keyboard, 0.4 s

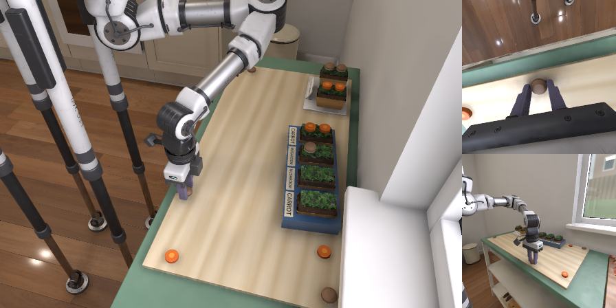R -114 716 582, 0 100 0, 26 0 97, 31. Base. Camera 1545, 0 71 70, 100 0 0

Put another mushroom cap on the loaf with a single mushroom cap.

> d2 r23 x2
